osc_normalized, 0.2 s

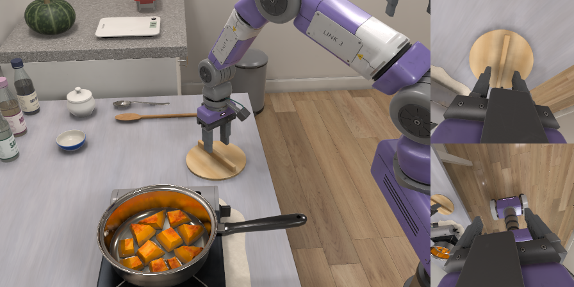R 428 34 404, 0 0 -100, 0 -100 0, 94. L 381 512 61, 0 0 -100, 56 -83 0, 48. Camera -550 590 766, 80 -6 -60, -8 -100 0

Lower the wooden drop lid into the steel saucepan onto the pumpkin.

[0.000, 0.000, 0.000, 0.000, 0.000, 0.000, -1.00, 0.005, -0.002, -0.027, 0.001, 0.004, 0.013, -0.02]
